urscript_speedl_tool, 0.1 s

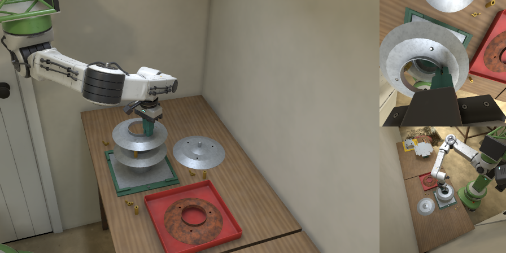R -103 844 1133, 0 100 0, 78 0 -62, 3. Base. Camera 1044, 4 58 81, 100 -6 0

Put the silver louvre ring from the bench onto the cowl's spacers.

speedl(in_tool([0.001, 0.001, 0.024, 0.00, 0.00, 0.00]), a=5)
rq_move(255)
set_base([0.000, 0.000, 0.00])
